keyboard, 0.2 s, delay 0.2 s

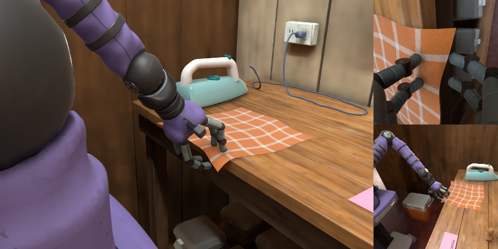R 51 337 695, 53 79 31, -69 61 -40, 34, tips 18 -25 146, 18 25 147, -18 25 147, -18 -25 147. Camera 1137, 0 36 93, 100 0 0

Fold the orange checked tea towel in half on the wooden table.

> d2 r4 w1 x13 thumb 0 2 0 index 0 -3 0 middle 0 -3 0 ring 0 3 0
